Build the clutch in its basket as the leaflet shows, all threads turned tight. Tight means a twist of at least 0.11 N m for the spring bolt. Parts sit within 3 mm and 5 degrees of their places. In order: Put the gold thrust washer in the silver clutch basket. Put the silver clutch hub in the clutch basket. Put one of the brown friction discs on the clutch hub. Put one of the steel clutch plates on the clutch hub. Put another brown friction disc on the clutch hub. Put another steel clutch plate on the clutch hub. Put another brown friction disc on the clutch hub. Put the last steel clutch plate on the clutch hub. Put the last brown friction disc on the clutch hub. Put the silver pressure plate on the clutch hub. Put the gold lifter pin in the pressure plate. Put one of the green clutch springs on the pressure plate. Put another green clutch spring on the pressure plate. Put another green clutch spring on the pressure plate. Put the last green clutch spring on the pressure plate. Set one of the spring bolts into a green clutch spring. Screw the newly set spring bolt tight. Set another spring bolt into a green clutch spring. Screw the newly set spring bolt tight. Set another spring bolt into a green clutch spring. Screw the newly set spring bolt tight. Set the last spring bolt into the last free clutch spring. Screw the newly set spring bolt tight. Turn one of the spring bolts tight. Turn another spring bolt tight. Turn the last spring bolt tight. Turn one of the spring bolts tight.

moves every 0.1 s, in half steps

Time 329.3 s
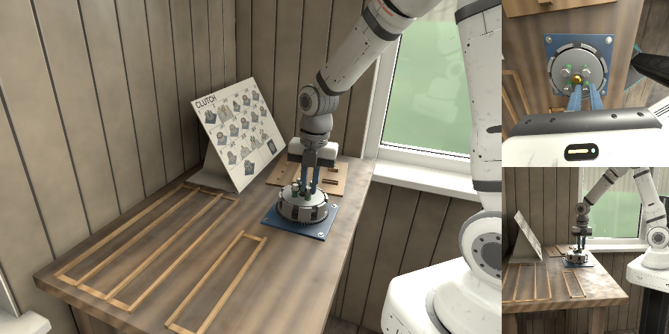C526 R537606430500600500594501466014e574481375

hold
R498514498
R498500498500502500510
R498498498500502500503
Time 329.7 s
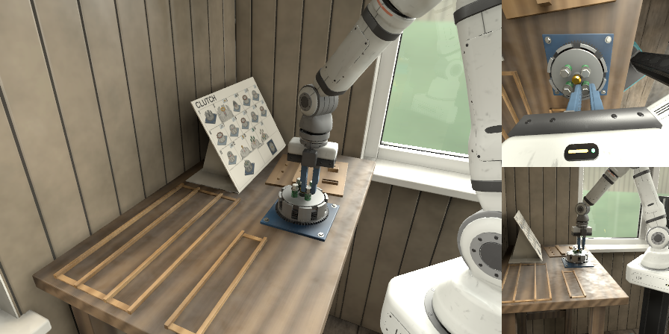C526 R537606430500600500593500464014e574481375

hold
R498498498
hold
hold
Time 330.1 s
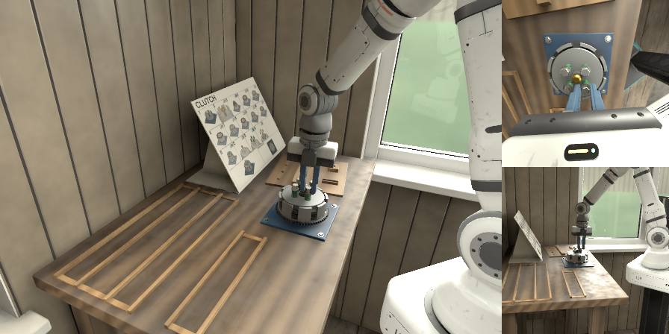C526 R536605430500600500593500464017e574481374

hold
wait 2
R500474500
R502444498500500500521
R509416487
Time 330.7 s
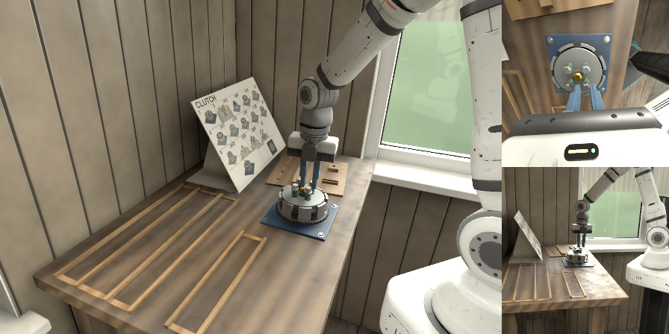C526 R536600430500600500593500464020e576479371

R518408471500500500540
R532414451500500498540
R541430436498500498540
R537448442498500500540
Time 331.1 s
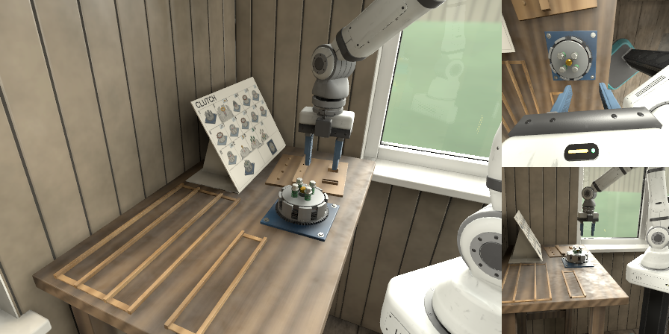C526 R541584423500600501593500464052e587475355

R529464457498500500540
R517482477500500500540
R506496491500500500536
hold
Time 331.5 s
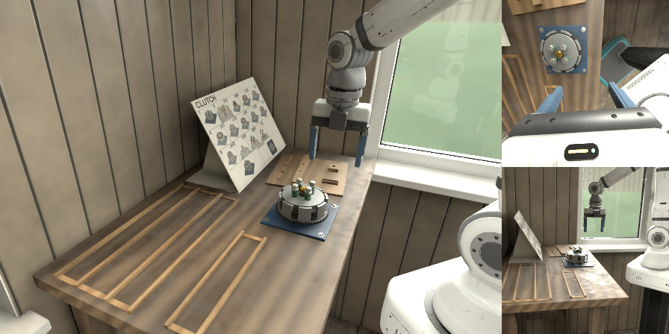C526 R546578415500600500593500464088e592474347

hold
hold
hold
hold
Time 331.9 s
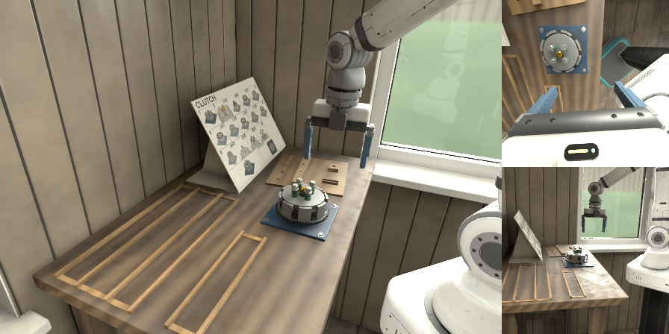C526 R546578416500600500593500464110e592474347

hold
hold
hold
hold
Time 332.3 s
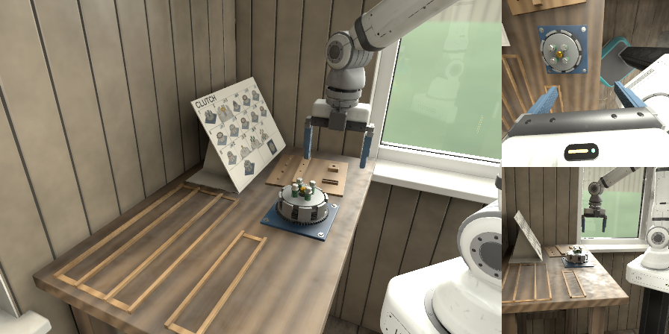C526 R546578416500600500593500464110e592474347

hold
hold
hold
hold
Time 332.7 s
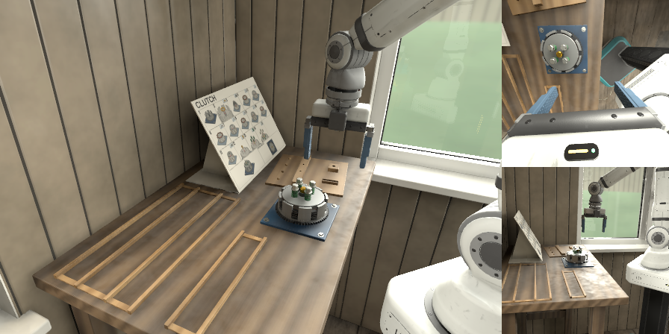C526 R546578416500600500593500464110e592474347

done
